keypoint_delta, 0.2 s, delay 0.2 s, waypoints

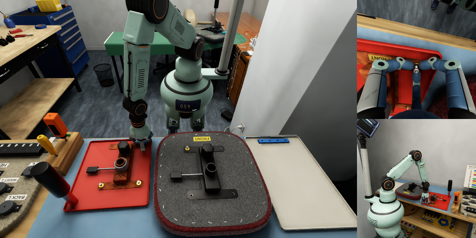R -170 672 529, -1 100 -1, 96 1 -28, 13, tips 0 -14 132, 12 7 132, -12 7 132. Base. Camera 679, 1 68 73, 100 -1 0

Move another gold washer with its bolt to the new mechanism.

R500490500512500497488500503t500505497i494497496m506497496 B500500500
